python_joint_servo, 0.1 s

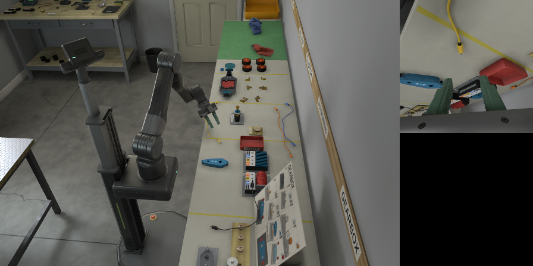R joints -75 53 90 -40 65 -32, 352 399 111, 49 -44 -76, 72 69 6, 40. Torso joints 533. Base. Camera 526 -1192 1350, -13 77 -63, 99 13 -5
arm.servo_j([-1.310, 0.924, 1.562, -0.696, 1.140, -0.551])
arm.gripper.move(0.040)
torso.move(0.533)
base.move(0.000, 0.000, 0.000)

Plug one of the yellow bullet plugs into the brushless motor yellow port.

arm.servo_j([-1.324, 0.984, 1.536, -0.700, 1.182, -0.548])
